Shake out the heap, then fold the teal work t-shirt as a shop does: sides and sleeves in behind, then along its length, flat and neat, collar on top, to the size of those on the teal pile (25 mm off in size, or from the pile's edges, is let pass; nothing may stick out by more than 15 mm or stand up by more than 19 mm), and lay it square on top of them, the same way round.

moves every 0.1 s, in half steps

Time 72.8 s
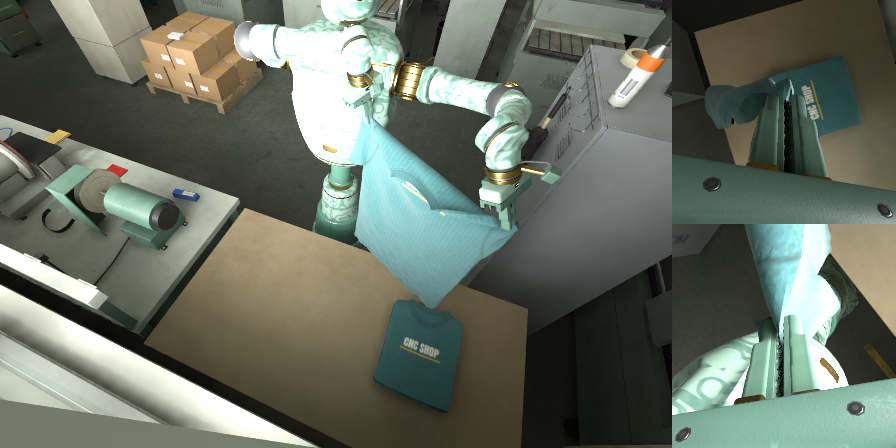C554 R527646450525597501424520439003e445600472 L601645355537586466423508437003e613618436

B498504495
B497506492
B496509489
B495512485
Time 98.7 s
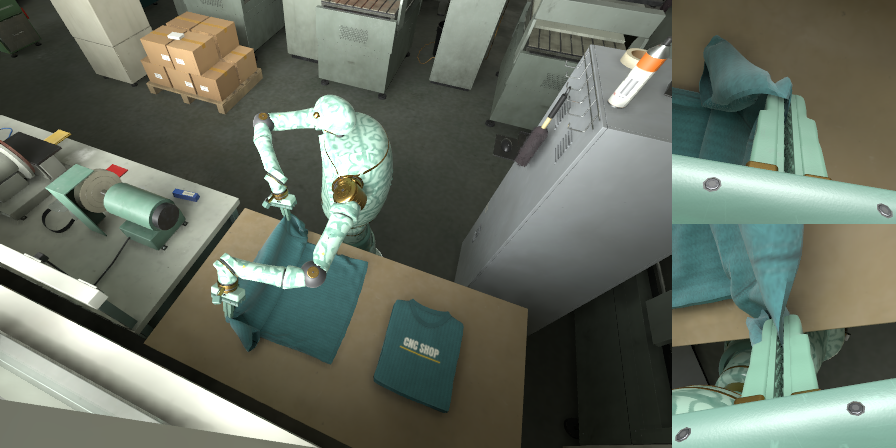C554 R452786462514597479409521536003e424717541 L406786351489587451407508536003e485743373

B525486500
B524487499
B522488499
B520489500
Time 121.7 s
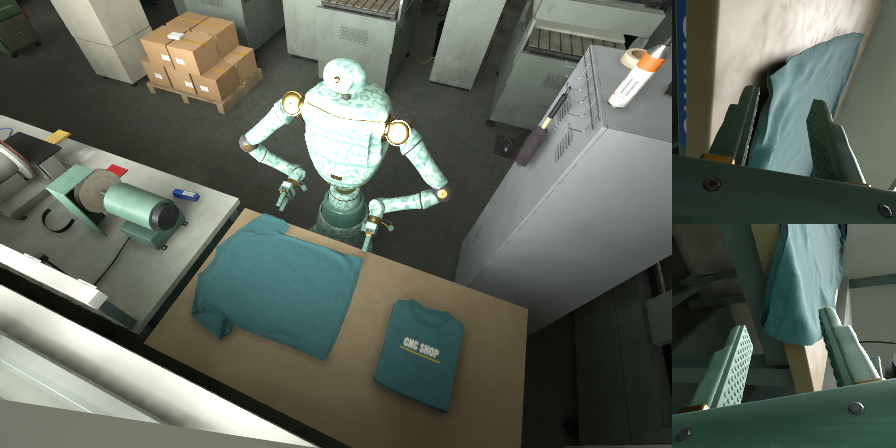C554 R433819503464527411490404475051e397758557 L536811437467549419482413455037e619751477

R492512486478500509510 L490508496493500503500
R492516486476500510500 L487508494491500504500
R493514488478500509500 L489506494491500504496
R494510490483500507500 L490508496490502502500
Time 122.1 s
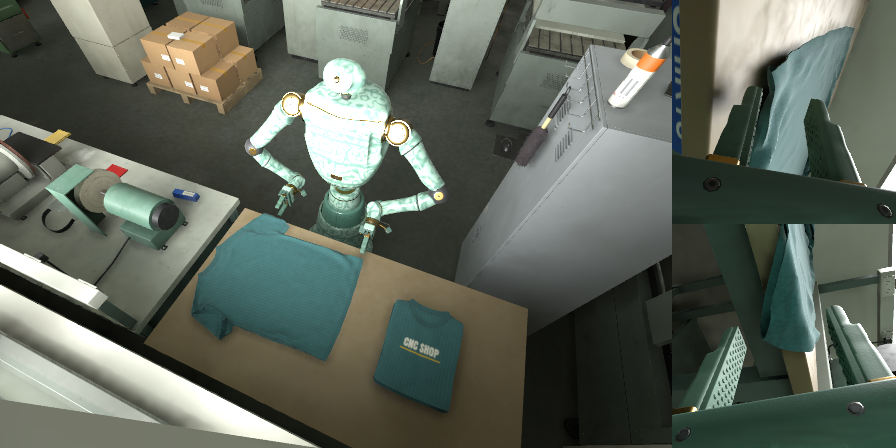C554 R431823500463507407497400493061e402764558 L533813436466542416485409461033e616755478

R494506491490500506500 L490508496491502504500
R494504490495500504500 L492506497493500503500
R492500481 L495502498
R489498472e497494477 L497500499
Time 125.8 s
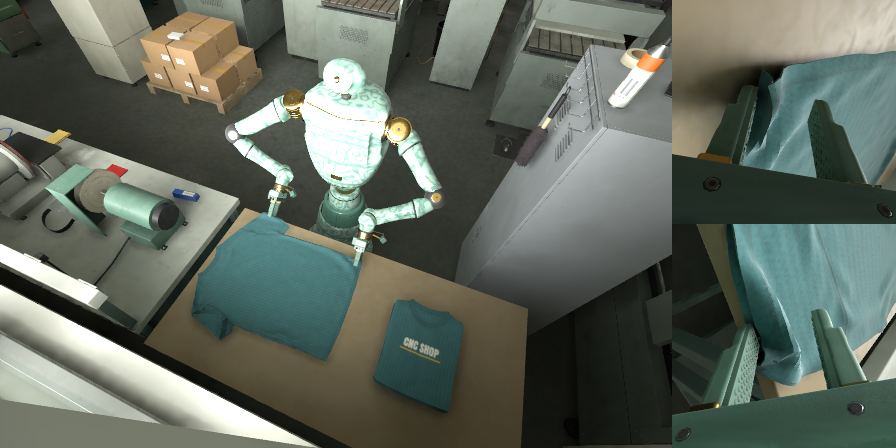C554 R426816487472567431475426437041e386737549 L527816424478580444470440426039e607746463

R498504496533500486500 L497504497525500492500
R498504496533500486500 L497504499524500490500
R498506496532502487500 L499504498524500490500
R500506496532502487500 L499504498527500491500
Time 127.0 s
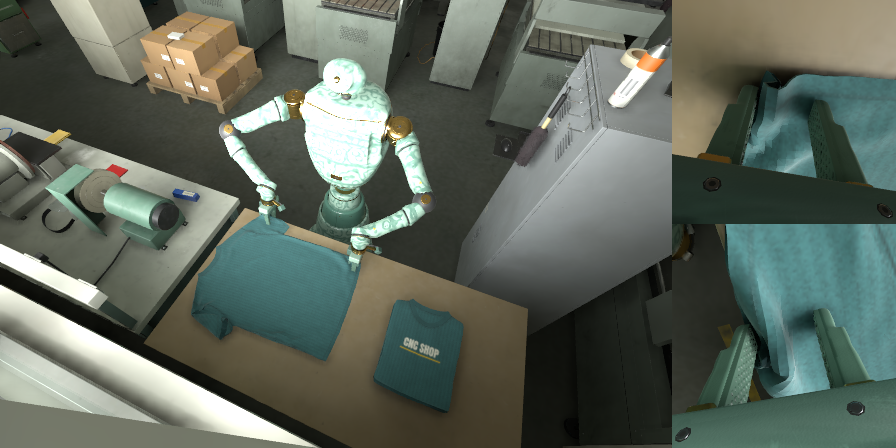C554 R425820484496600491463490408044e388722533 L526820422496600491462491408039e593741453

L501500502
hold
hold
hold
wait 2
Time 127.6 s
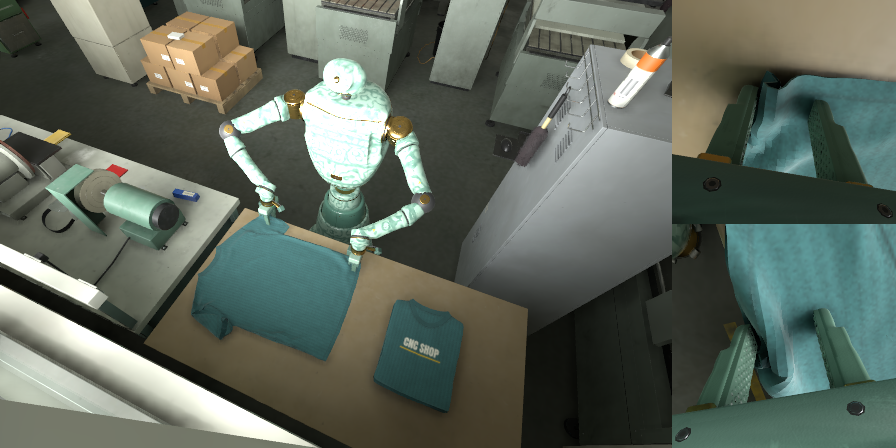C554 R425820484497600493463493407044e388722532 L526820423497600493463493407039e592741453

hold
R499500503
hold
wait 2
R501500502502500499492 L501500502502500499494
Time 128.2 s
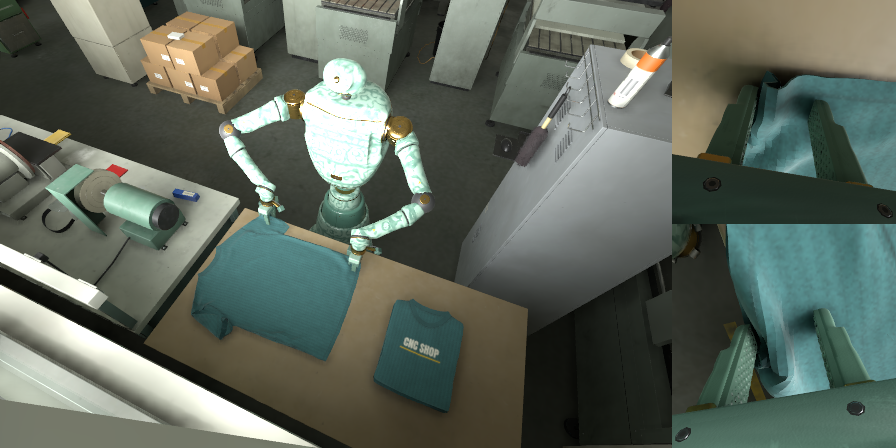C554 R425820484497600493463493407044e388722533 L526820423497600493463493407039e592741453

R502500504504500498485 L502500504502500499490
R504500505 L502500506502500499494
R504498505502500499492 L502500506504500498490
R502498506504500498500 L502500506
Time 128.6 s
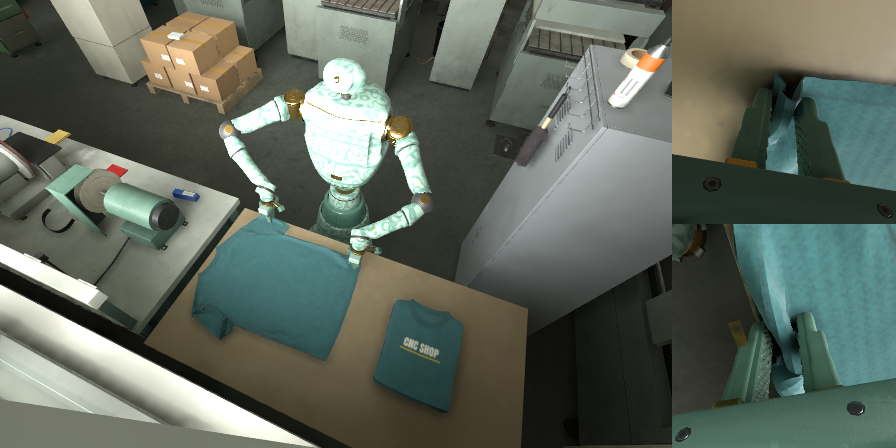C554 R425820485498600495463495407021e388722532 L527820423498600496463495407019e592741453

R500500504504500498493 L502500504502500499494
R502500504 L502500506504500498500
R502500506502500499495 L502500506504500498495
R502500506504500498500 L502500506
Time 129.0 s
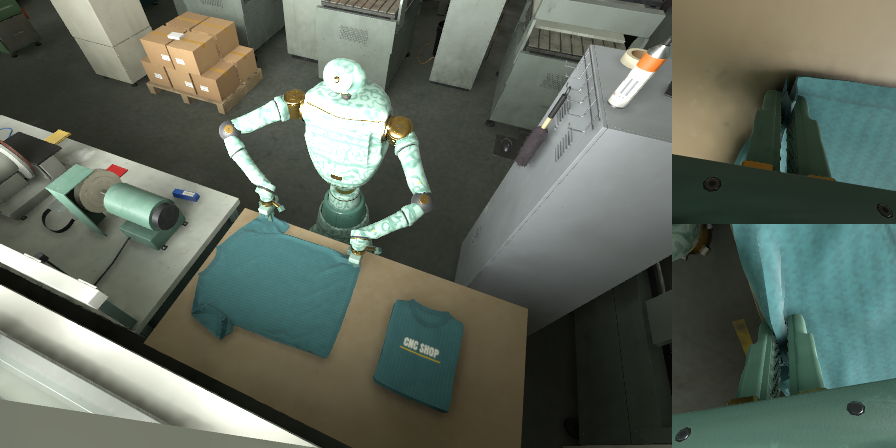C554 R425820486499600497463497407008e388722532 L527820424499600497463497407007e591741453

R502500506504500498495 L502500506502500499495
R502500506 L502500506504500498500
R502500506502500499500 L502500504
hold
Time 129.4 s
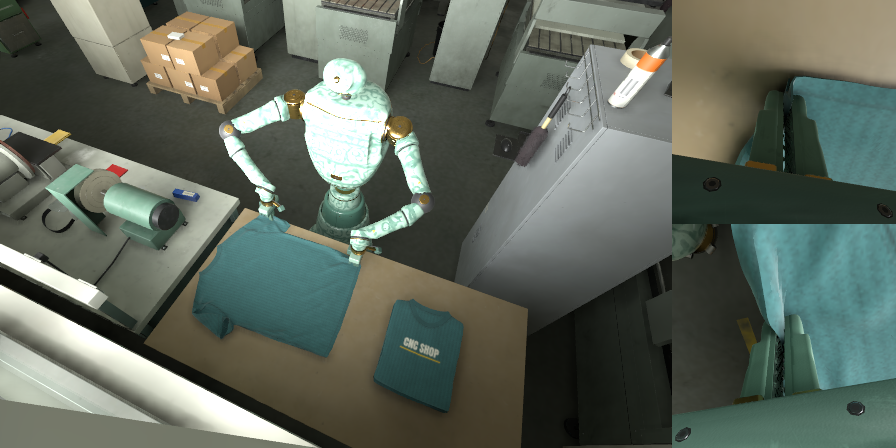C554 R426820487500600499463499407004e388722532 L527820425499600499463499407004e591741453

hold
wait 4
R502496504 L502498506
R504494509 L504494509
R506490515 L505488513
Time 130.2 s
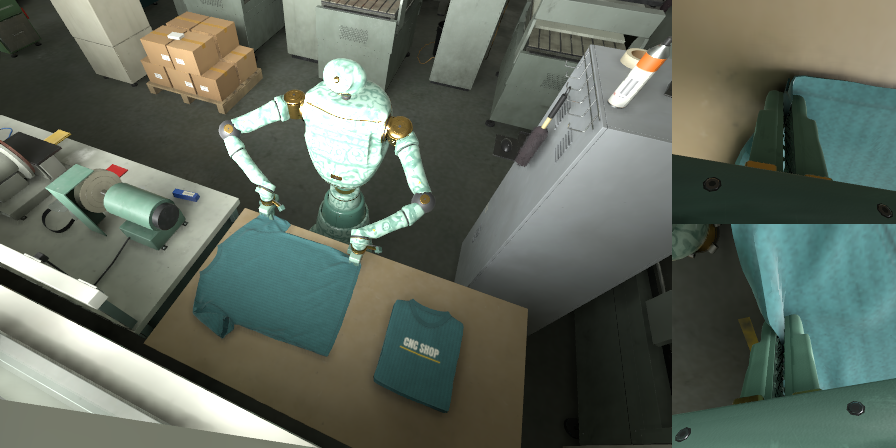C554 R426819488500600500463499407004e388721533 L528820426499600499463499407004e592740453

R507486517 L507484517502502499500
R508482519 L508484519
R508484519 L508484519
R506488515 L506488515
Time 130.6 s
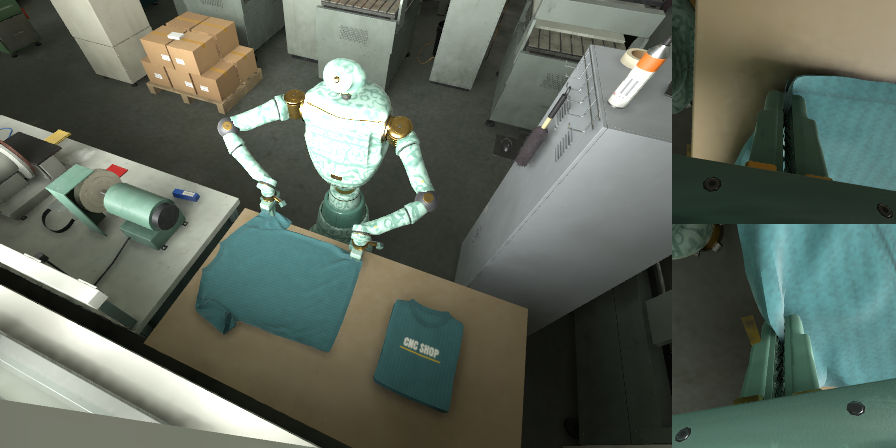C554 R427816492500600499463499407004e386720535 L529816430500600500462500407004e595738453

R506492510 L505492511
R502494506502500499500
R501498502
hold
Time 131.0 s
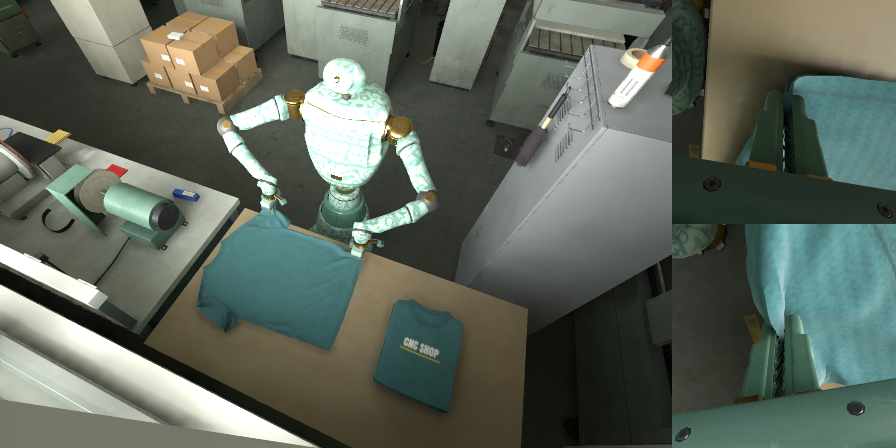C554 R428815493500600500463500407004e386719536 L530815431500600500462500407004e596738453

hold
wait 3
R502498504 L502498504
R505498507 L504498505498500501500e504492498
R510500513500502500500 L507500508
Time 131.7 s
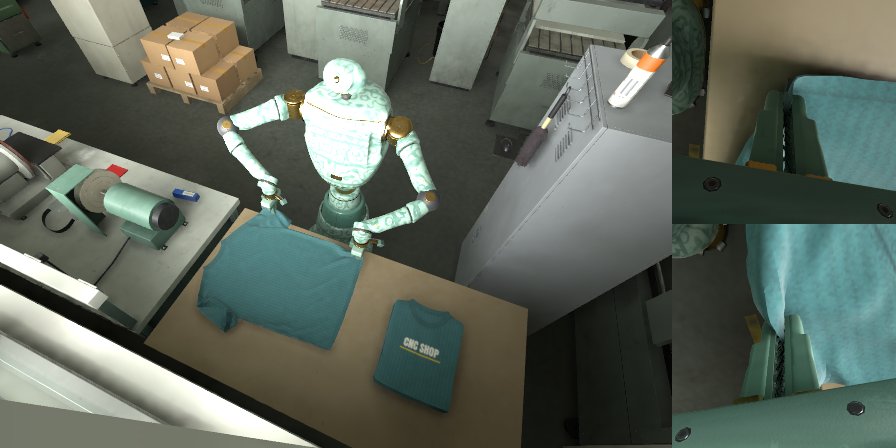C554 R429815493500600500463500407004e386719536 L530815432500600500462500407004e597737453

R515500520 L509500511498502501500
R518498523 L513500516498502501500
R521498524500502500500 L516500517496502502500
R521500526 L516502517
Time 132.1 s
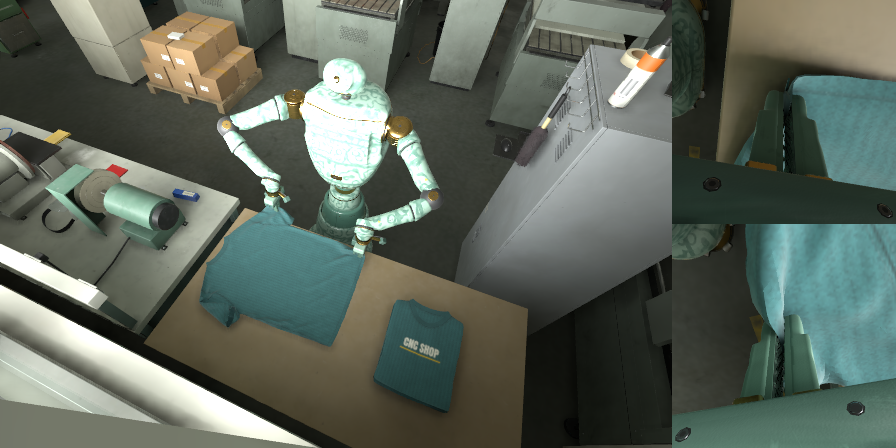C554 R432815497500600500462500408004e386720537 L532815434499600498462498408004e600737455

R521500526500502500500 L516502517497502499500
R521498524500502500500 L514502518496502500500
R521498526 L514500518496502502500
R521500526500502500500 L516500517498502501500
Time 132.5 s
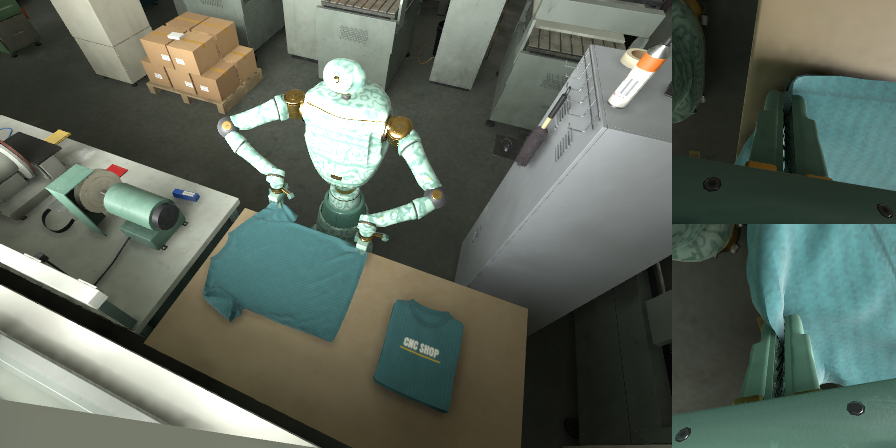C554 R437815504500600500460500408004e386721538 L536816438498600495460495408004e604737457

R521500526e498520512 L516500517498502501500
R519498527500502500500 L516502517496502502500
R519498527 L515502520496502502500
R518500523500502500500 L513502516498502501500
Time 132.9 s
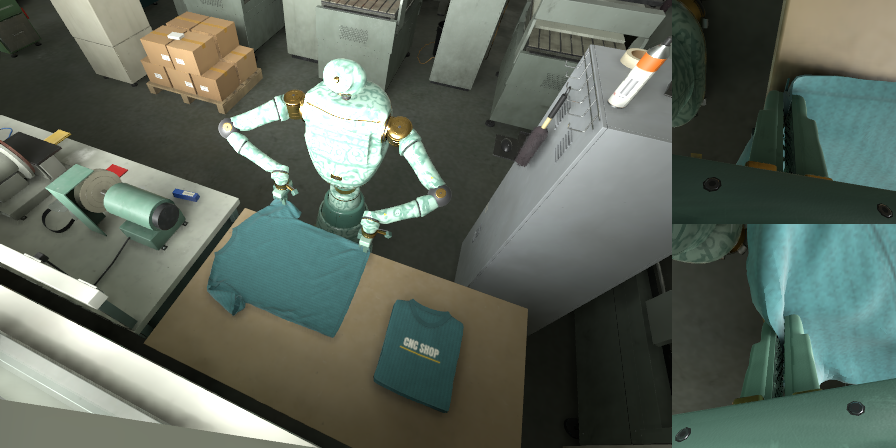C554 R441815509500600500459499409004e385724539 L539816442497600493459492409004e609737459

R516500519 L512502513498502501500
R512500514 L508500510
R508500510 L507500506
hold
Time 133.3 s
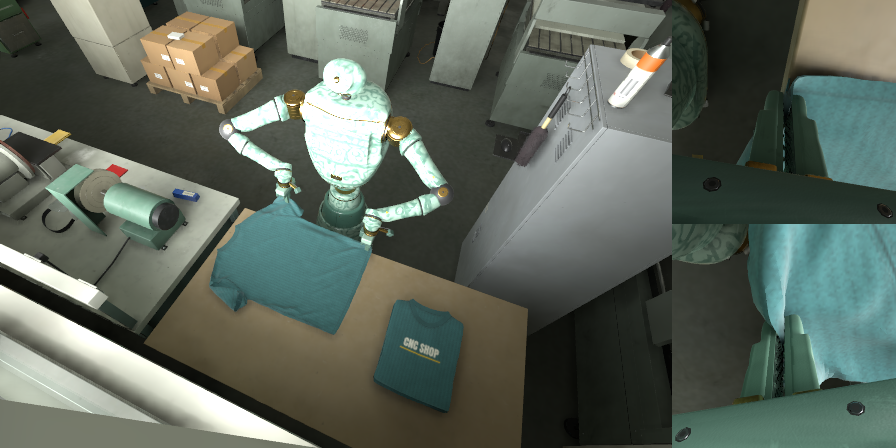C554 R444815512500600500458500409004e386725539 L541817444497600492459492409004e611736460

L501500502498502501500
hold
hold
R501498502500502500500
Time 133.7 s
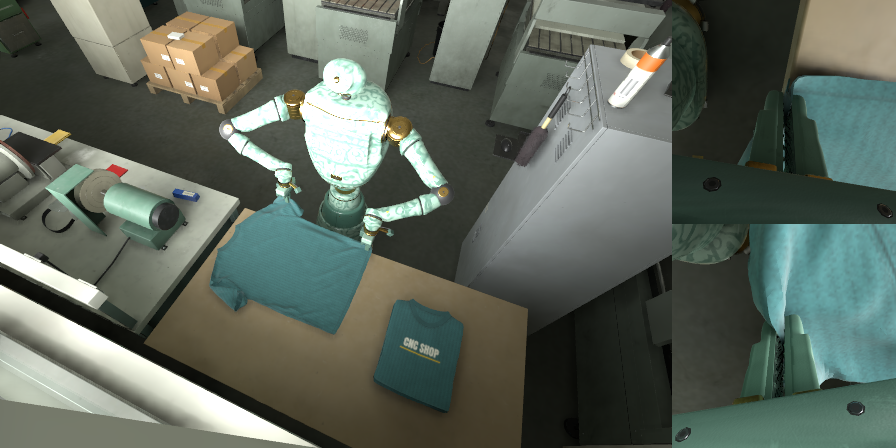C554 R444815512500600500458500409004e386725539 L541817445496600492458491410004e611736460

hold
R500494500 L500496500
R499490498 L501494502
R498478496 L500490500
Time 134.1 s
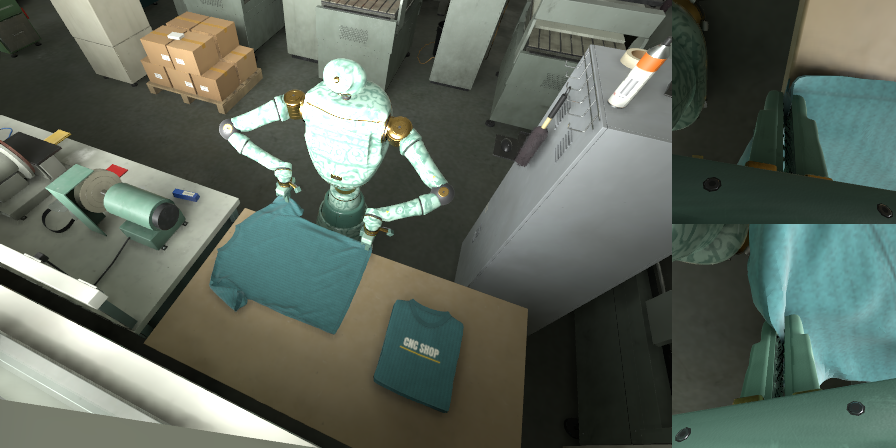C554 R444814512500600500458500409004e386725539 L541816445496600492458491410004e611736460

R498466494500498500500 L499486498
R494454490502498499500 L498482496502498499500
R492446486 L498478496
R492444481502500499500 L498476494502500499500
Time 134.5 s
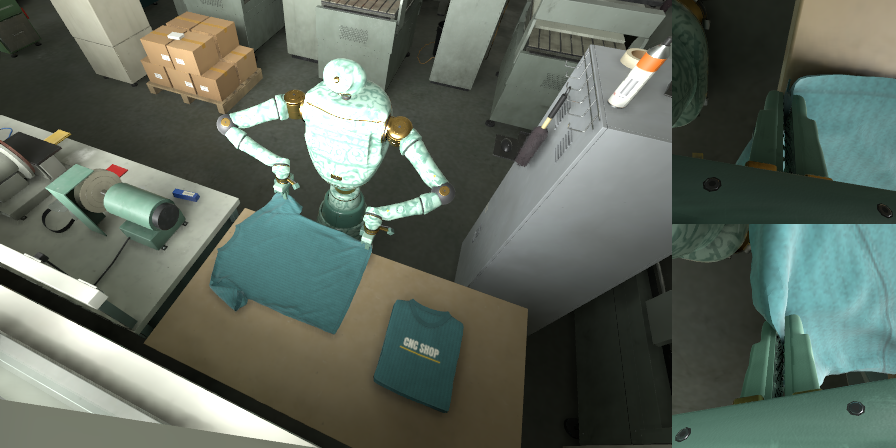C554 R442804510500600500458500409004e384718540 L541813444496600492459492409004e611734460

R491446478 L497478493504500498500
R489448472502498499500 L495478489504498498500
R487450468504498498500 L495478487504498498500
R486454465 L495480487506500498500
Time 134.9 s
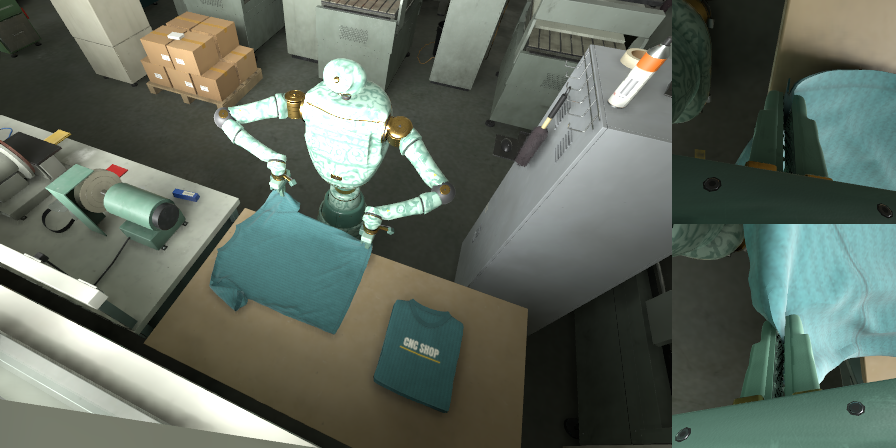C554 R440793504501600502459502409004e384711541 L540808442498600495460495409004e610732458

R485456463504500498500 L494482485506500498500
R483460459506498498500 L494484485506500498500
R482462456 L493484483506498498500
R479466454504500498500 L492486481507498497500
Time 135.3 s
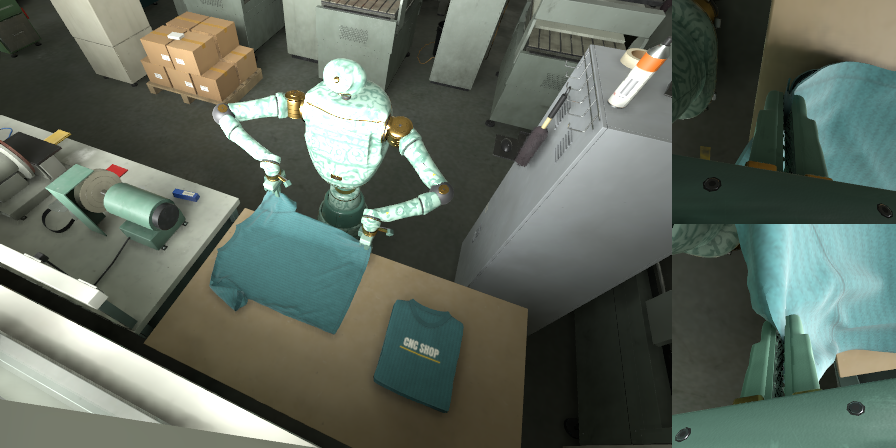C554 R436784495502600505460505408004e384705539 L539804438500600499460499408004e608731456

R479470454506500498500 L492488481507500497500
R480476450506498498500 L492490481509500496500
R479478448504498498500 L494492479509498496500
R478484446504500498500 L493492477509498496500
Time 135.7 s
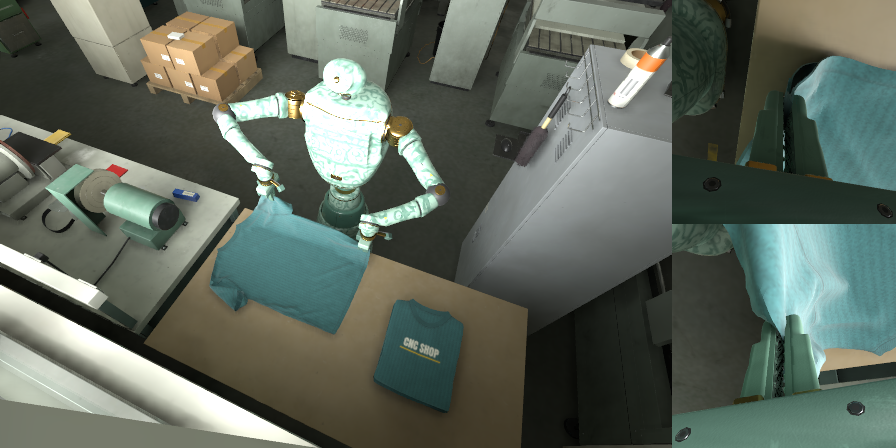C554 R432778484504600509461509408004e387702534 L537802433503600506461507408004e603730453

R476488447506500498500 L492494480511500495500
R476492447507500497500 L490496480511500495500
R476498447506498498500 L491498478511498495500
R476502447506498498500 L494500479513498495500
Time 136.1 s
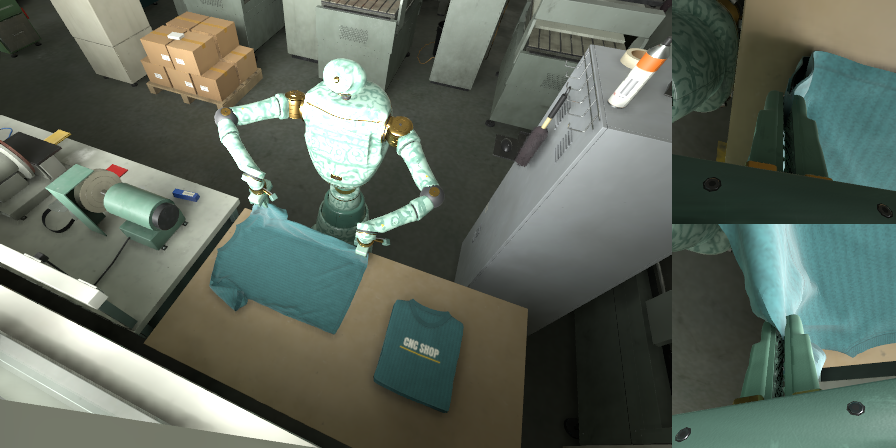C554 R427777473506599513461514409004e391702526 L535802429506599513462514409004e596730450

R476506447507500497500 L492504480513500495500
R478512446507500497500 L492506480513500495500
R479516448507498497500 L492506481515498494500
R480516456506498498500 L493506483513498495500
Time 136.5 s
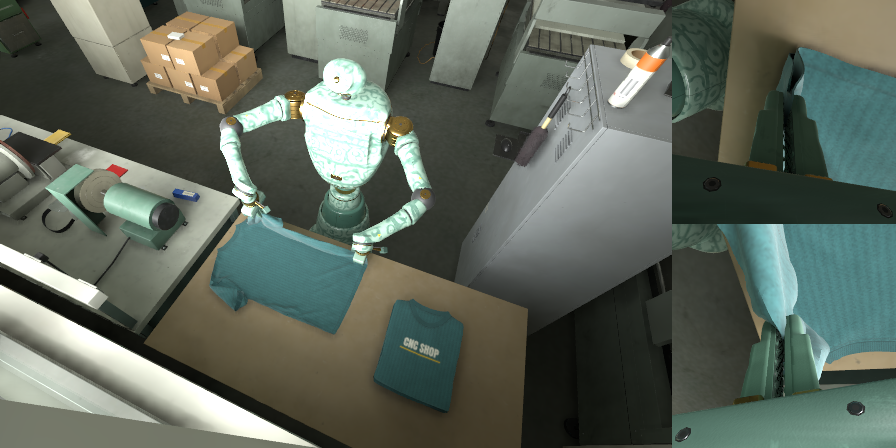C554 R422779460509598520463522410004e398706516 L533803424510596525464527411004e587731448

R484516466506500498500 L495506487511500495500
R489512474 L496504491507500497500
R494508485503500501500 L498502494504500498500
R498504494 L500500500502500499500
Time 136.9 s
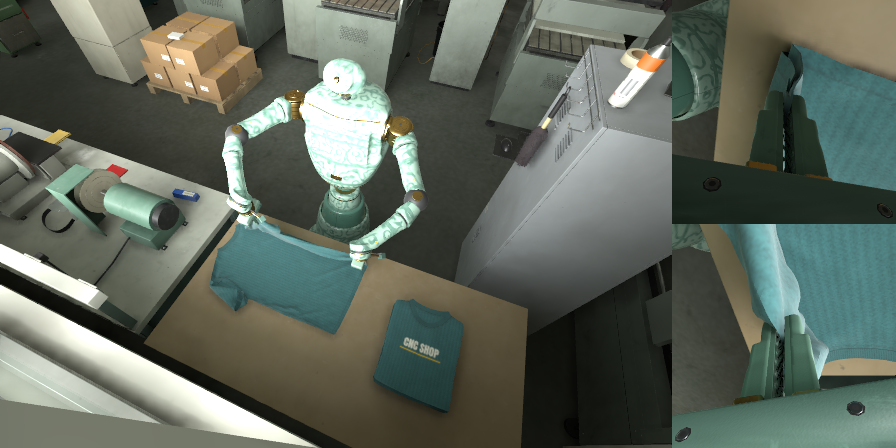C554 R419782453510597524464525410004e403710510 L532804421512594531465533413004e581732447

L501500502
hold
hold
hold
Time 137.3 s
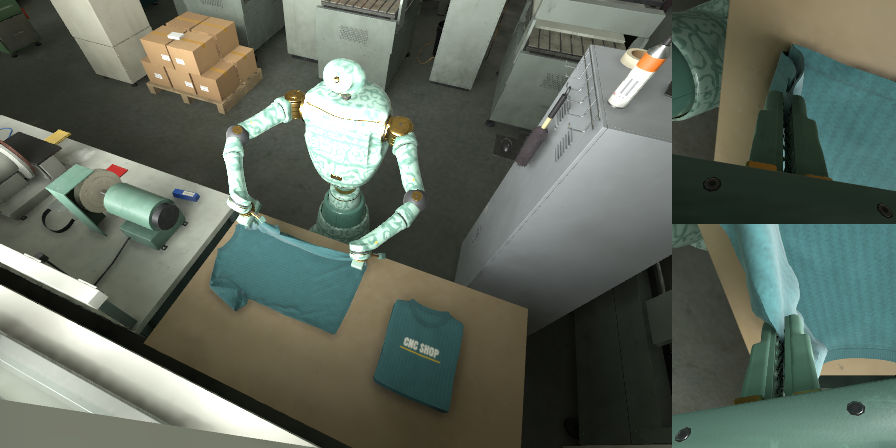C554 R419782453509597524464525410004e403710510 L532804421513594531465533413004e581732447

L501498502502500499500
R500498500
hold
L500500500
hold
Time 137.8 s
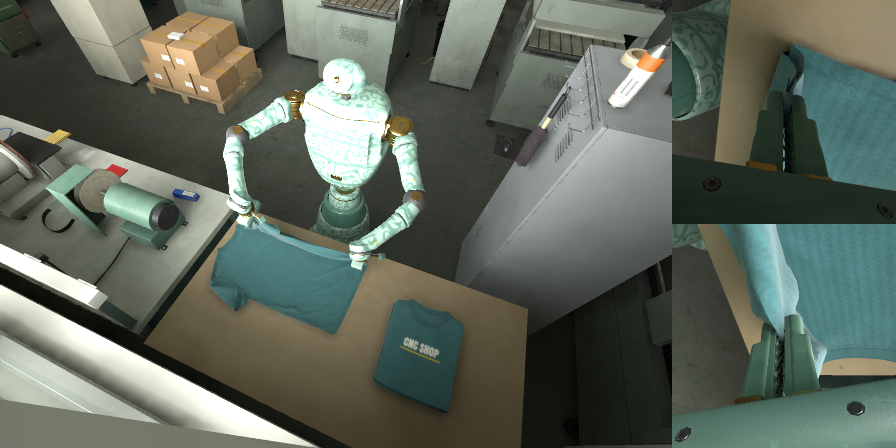C554 R419782453509597524464525410004e403710510 L532804421513594532465534413004e581732447

R501498502
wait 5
L502498504
R502498504 L502498506 B501500500
R503498507 L503498507 B503500500
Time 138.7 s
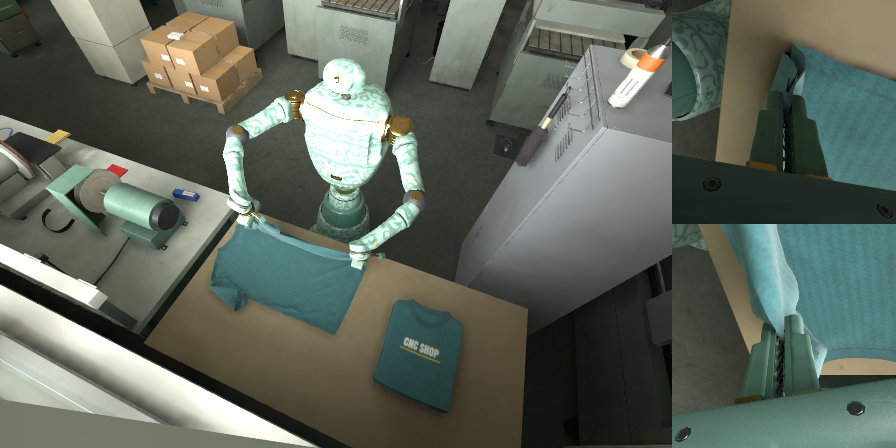C554 R419782453509597524464525410004e403710510 L532804421513594532465534413004e581732447

R505500511 L504500509 B505500500
R505500513e493492505 L505500511 B506500500
R506498515e492490507 L507500512 B507500500
R507498517e491492510 L509498516 B508500500
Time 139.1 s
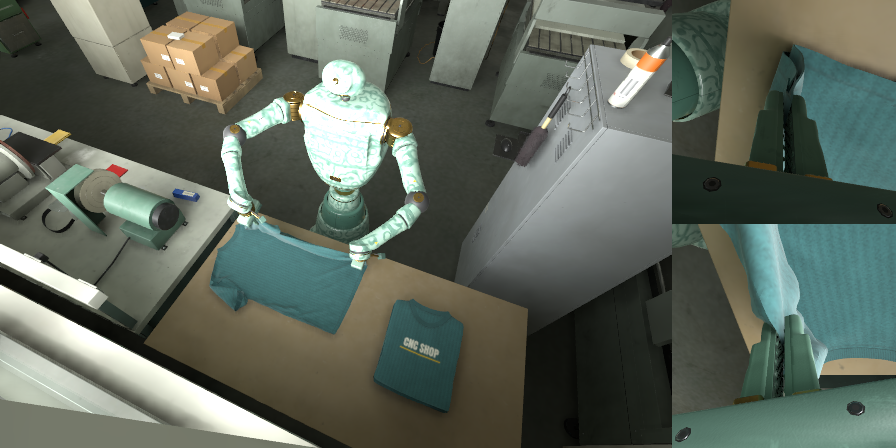C554 R419782454509597524464525410004e400709509 L533804421513594532465534413004e583732445

R508498519 L508498520 B510500500
R508500520 L506498521 B511500500
R509500522 L507500523 B512500500
R511498526 L511500526 B513500500
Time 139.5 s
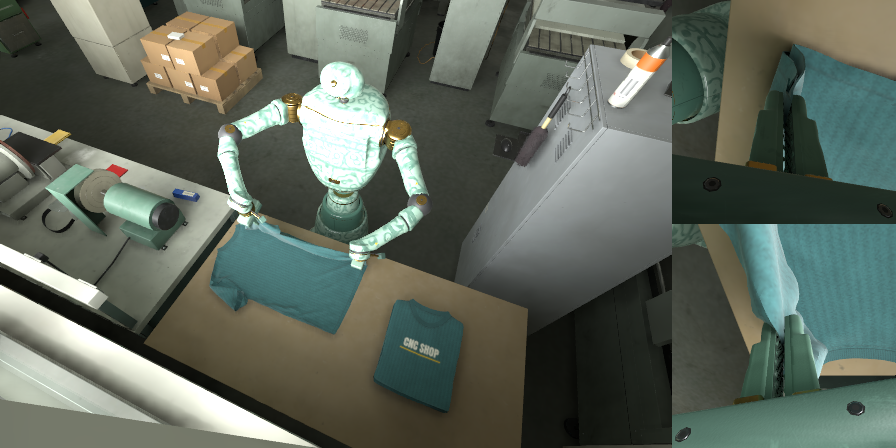C554 R419782453509597523464525410004e396707508 L532804421513594532465534413004e585731441

R511498528 L513498527 B514500500
R513500527 L511498528 B514500500
R511500528 L511500528 B515500499
R512498530 L512500530 B516500499
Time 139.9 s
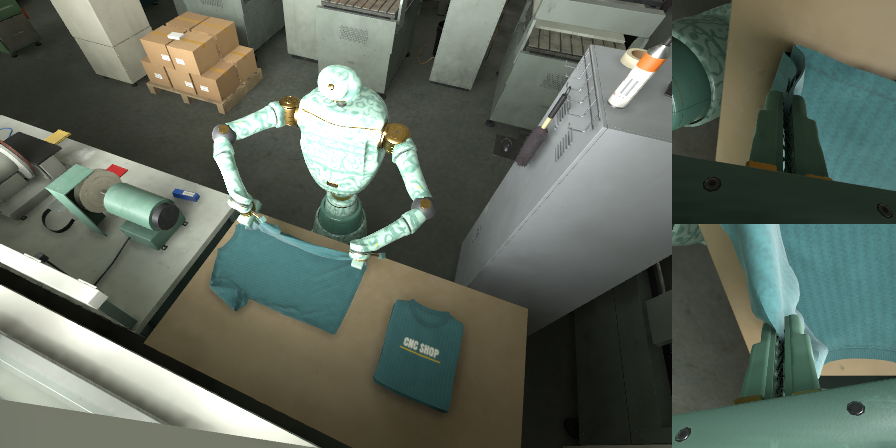C554 R420782454509597523464525410004e391706506 L533804422513594532465534413004e588731437

R512498530 L512498530 B516500500
R515500531 L513498531 B516500500
R514500533 L514500533 B517500500
R514498533 L513500531 B517500500
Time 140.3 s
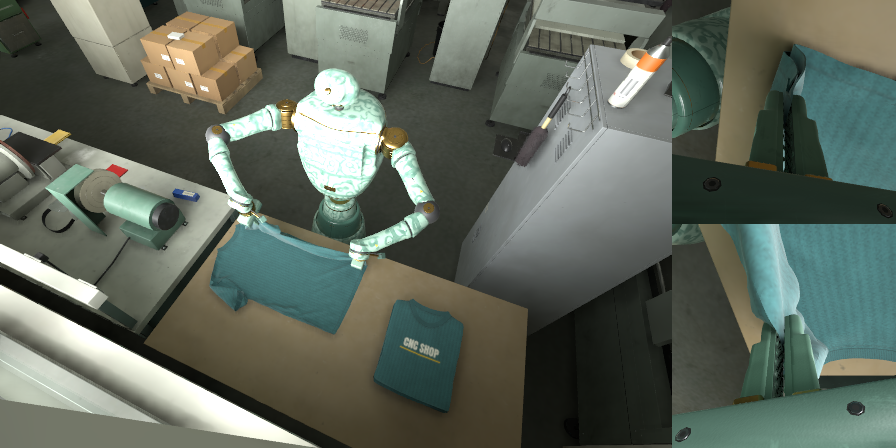C554 R420782454509597523463525410004e385706503 L533804422513594532465534413004e590731432

R512498530 L512498530 B516500500
R512498530 L515498531 B516500500
R513498531 L514498533500500500500 B516500500
R515500531 L512500530 B516500500
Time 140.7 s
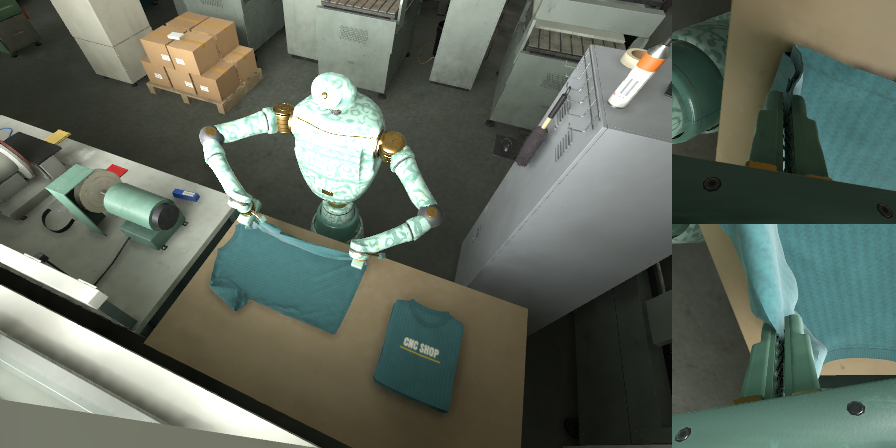C554 R420782454509597523463525410004e380705500 L533804422512594532465534413004e592730427

R512500530502498499500 L511500528 B515500500
R511500528 L511500528 B515500500
R511498526 L511498528 B514500500
R510498524 L510498524e512492504 B513500499
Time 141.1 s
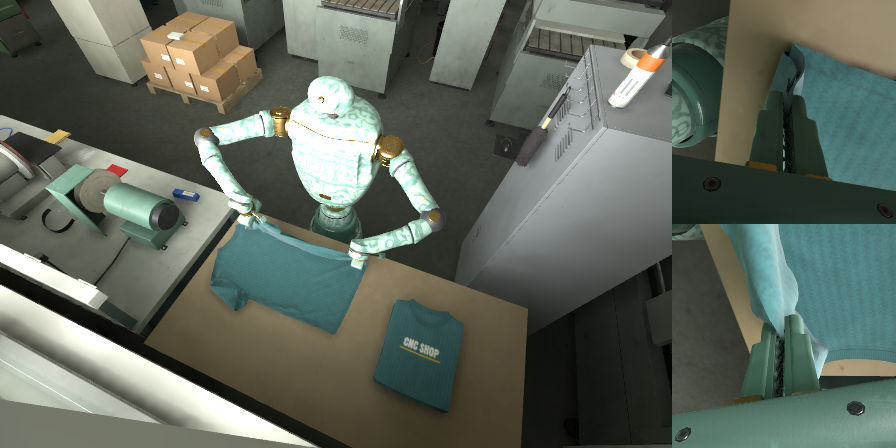C554 R420782454509597524464526410004e376705497 L533804422512594532464534413004e593730423

R510500524 L509500522 B512500499
R508500520 L508500520 B511500500
R508498519e497492508 L508498520 B510500500
R507498517 L509498516 B508500500
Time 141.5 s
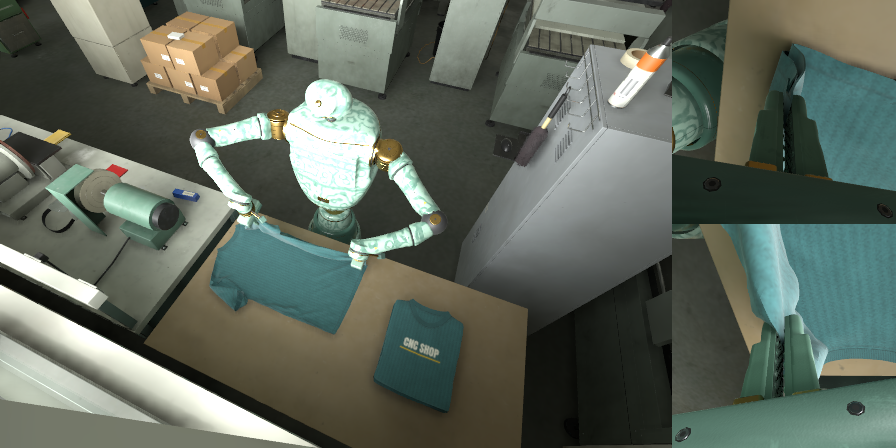C554 R419782454509597524464526410004e373704495 L533804421512594532464534413004e594729419

R508498514 L506500515 B507500500
R505500513 L505500513499500498500 B506500500
R504500509 L503500507 B505500500
L502498506
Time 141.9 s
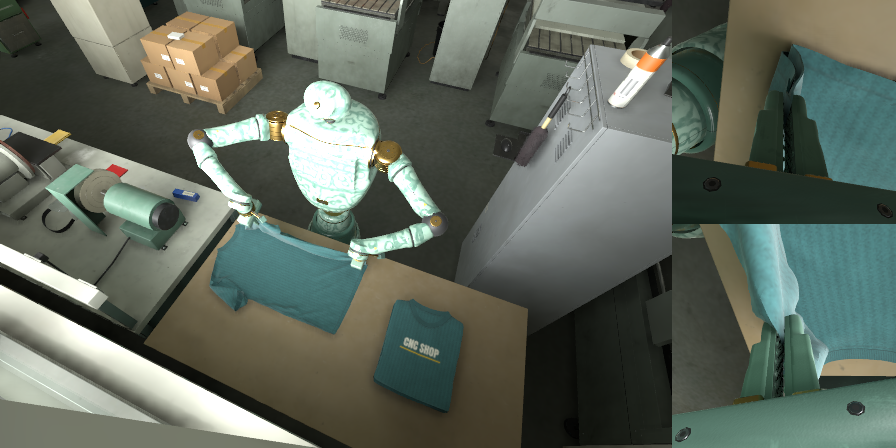C554 R419782454509597524464526410004e372704494 L533804421513594531465534413004e594729417

R502498504 B501500500
hold
hold
L500500500
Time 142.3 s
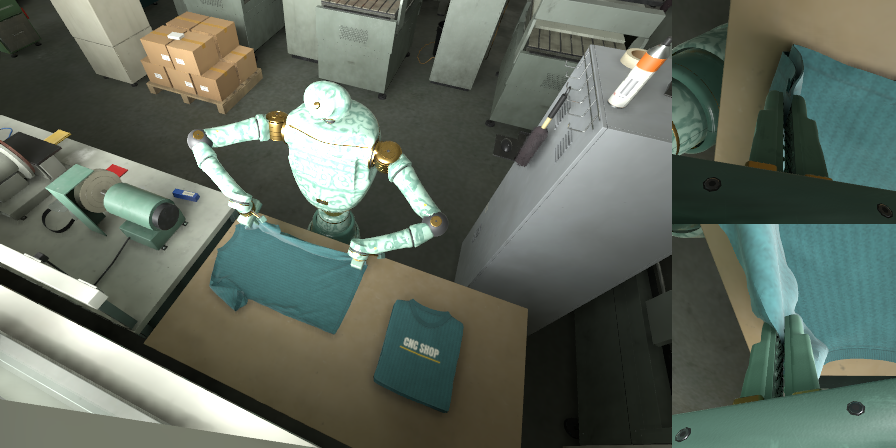C554 R420782454509597524464526410004e371704493 L533804422513594531465534413004e594729417

hold
hold
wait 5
R499502498502500499500 L500500500
R498508494 L500502500502500499500
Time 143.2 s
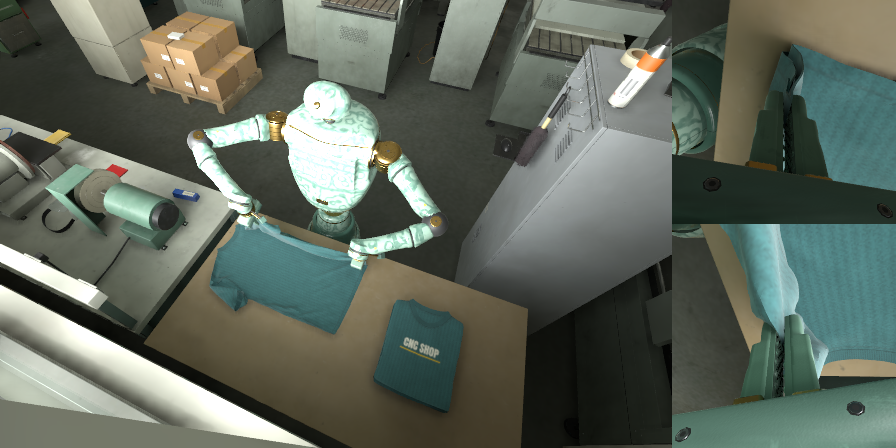C554 R419783453510596525464527411004e372704493 L533804421513594531465534413004e594729417

R495514487504500498500 L499504498506500498500
R492520481507500497500 L499508498507500497500
R489528479509500496500 L498510496507500497500
R491532478509500496500 L498510496507500497500
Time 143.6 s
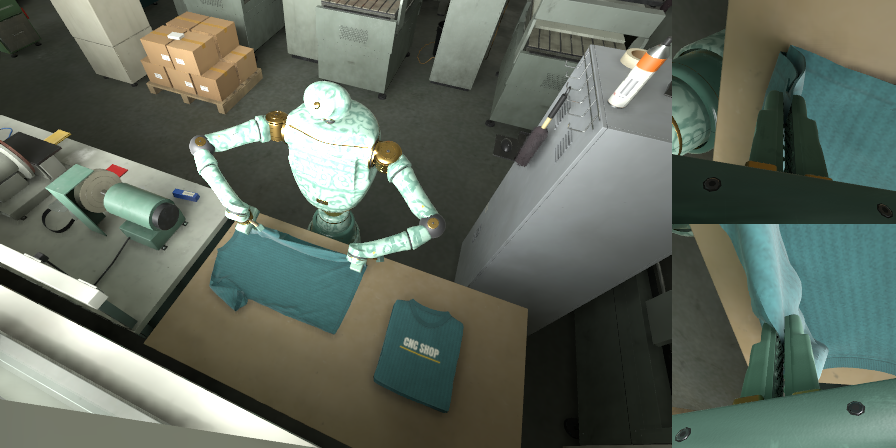C554 R418788449512594530465533412004e373707489 L532806421515592536466539415004e592730416

R492534480509500496500 L498510496509500496500
R492534480509500496500 L499512498509500496500
R492534480509502496500 L499514498508500499500
R492536481509502496500 L499514498508500499500
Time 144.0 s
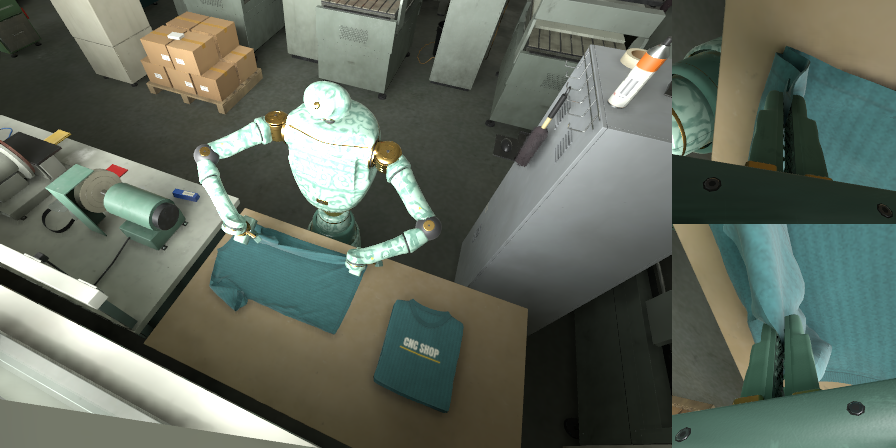C554 R416796444515591538465541415004e377713483 L532809420517589542466545418004e588732415

R492536486509500496500 L499512498509500496500
R493536488511500495500 L499512498509500496500
R495538487511500495500 L500512500507500497500
R495540487511500495500 L500514500507500497500
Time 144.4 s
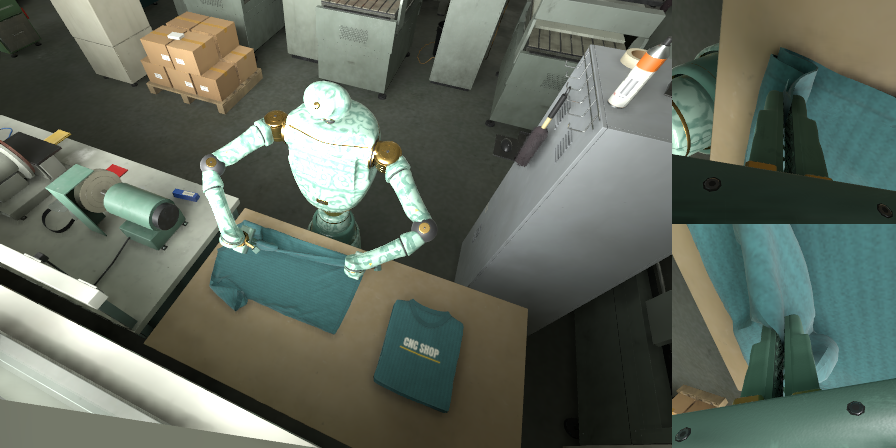C554 R414804441519587546467549419004e383720477 L532812419519586548468551420004e585734414

R495540489511500495500 L500514500509500496500
R496540491509500496500 L500514500509500496500
R497536493509500496500 L500512500507500497500
R498530494507500497500 L500510500506500498500
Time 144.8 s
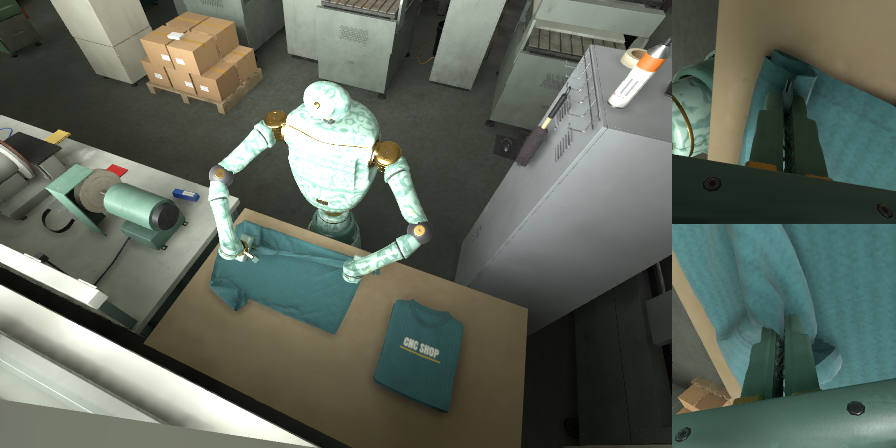C554 R413813439522582553469557424004e390729472 L532815419521582553469557424004e581736414

R498522496506500498500 L500508500506500498500
R499514498
L500502500
L501500502
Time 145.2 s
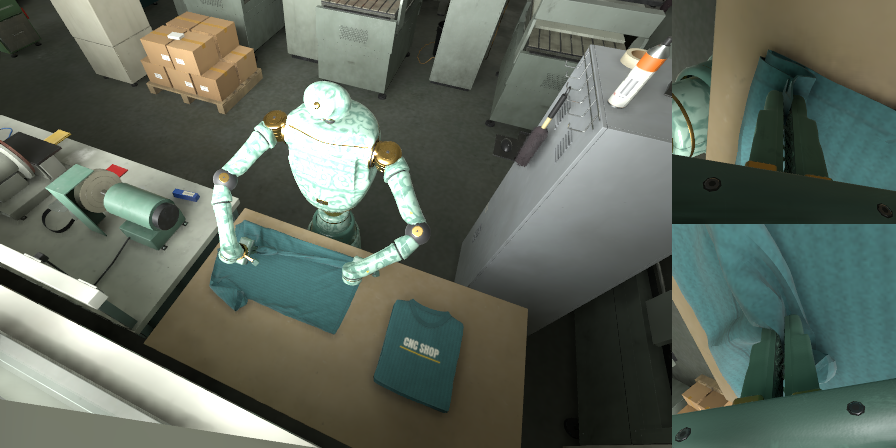C554 R413815439522581554469558425004e393732470 L532816419522581554470559425004e580737413

hold
R501500502502500499500
hold
hold
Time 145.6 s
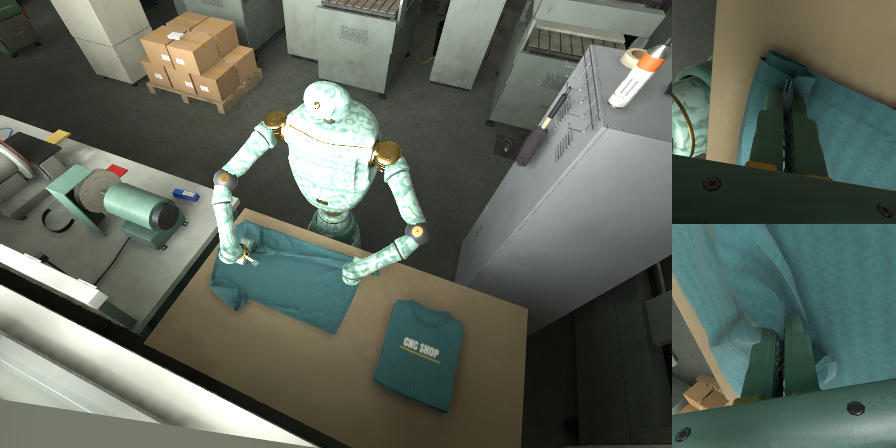C554 R413816439522581554470559425004e393732470 L532816419522581554469559425004e580737413

R501490502498500501500 L501496502498500501500
R502480504496500502500 L501492502496500502500
R502462510494500502500 L502486504493500503500
R507448517493500503500 L503480507487500505500
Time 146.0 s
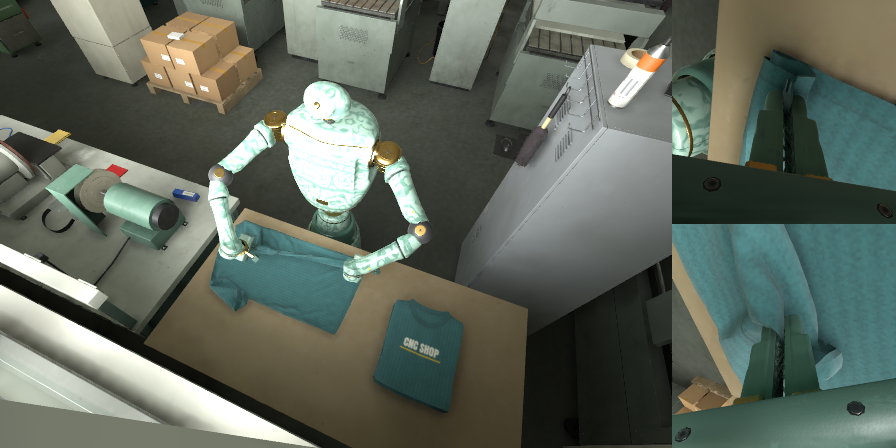C554 R414810440521583551469555423004e389728472 L532814419520584550468554422004e582736414

R508438520491500504500 L505474511483500507500
R511434526491500504500 L503474514483500507500
R513436531491500504500 L503478514483500507500
R514442533491500504500 L505480513481500508500
